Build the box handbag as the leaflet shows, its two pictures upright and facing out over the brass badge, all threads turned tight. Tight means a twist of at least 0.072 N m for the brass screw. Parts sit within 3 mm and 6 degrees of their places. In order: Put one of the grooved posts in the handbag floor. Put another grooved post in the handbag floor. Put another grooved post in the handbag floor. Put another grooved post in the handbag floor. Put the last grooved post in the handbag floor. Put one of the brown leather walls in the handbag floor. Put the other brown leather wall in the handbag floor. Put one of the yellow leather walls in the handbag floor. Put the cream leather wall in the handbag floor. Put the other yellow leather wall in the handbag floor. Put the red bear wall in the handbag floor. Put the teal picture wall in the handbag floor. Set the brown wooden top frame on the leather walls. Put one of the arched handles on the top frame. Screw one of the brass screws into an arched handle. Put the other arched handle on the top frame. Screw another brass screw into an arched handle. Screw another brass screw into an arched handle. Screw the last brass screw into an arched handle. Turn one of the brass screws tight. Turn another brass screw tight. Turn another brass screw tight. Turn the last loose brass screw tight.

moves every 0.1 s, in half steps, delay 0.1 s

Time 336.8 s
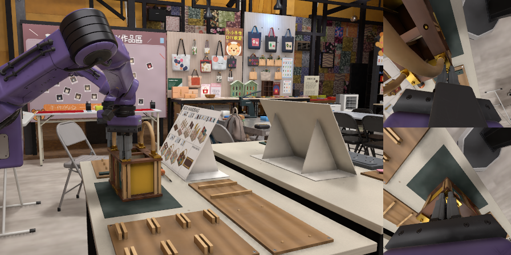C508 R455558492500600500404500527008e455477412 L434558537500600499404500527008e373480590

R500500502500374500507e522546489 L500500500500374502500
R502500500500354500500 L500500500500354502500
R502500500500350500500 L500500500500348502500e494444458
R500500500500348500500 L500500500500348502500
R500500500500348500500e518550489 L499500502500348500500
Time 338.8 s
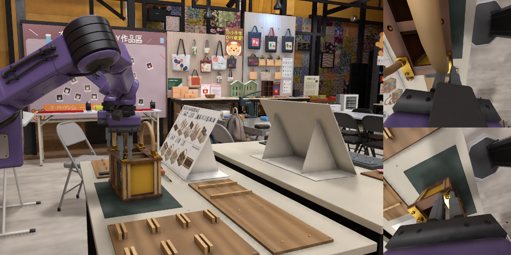C508 R455558492500600500406500465015e458484410 L434558537499600499406499466015e372472585

R500500500500348500500e519550491 L500500500500348502500e494444450
R500500500500398500500
R500500500500486500500 L500500502500486500500
R500500500500572500492 L500500502500572498492e501530531
R499500502500626500500 L499500502500626498500
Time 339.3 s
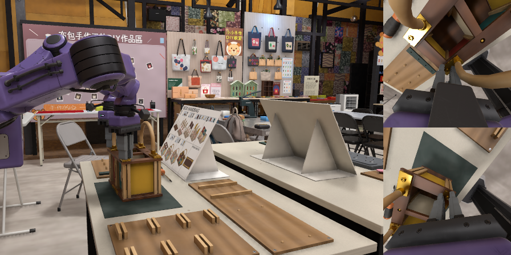C508 R455558492500600500448500415014e460489410 L434558537499600499448499415015e372467581

R500500502500646500500e483456508 L499500502500646498500e504560550
R500500502500652500500 L499500502500652498500
R500500502500654500497e480454511 L499500502500652498497
R500500502500654500505 L500500502500652498505e505560538
R500500502500604500500
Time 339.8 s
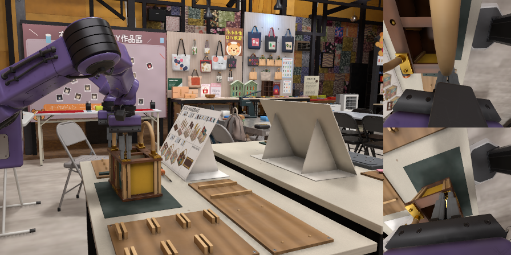C508 R455558492500600500400500496008e456479411 L434558537499600499400499496008e373478589

R500500502500516500500 L500500502500514500500
R500500502500430500510e513526493 L500500502500428500510e497474486
R500500502500376500507 L500500502500374502507
R502500500500354500500e521552487 L500500500500354502500e494446465
R501500498500348500500 L500500500500348502500
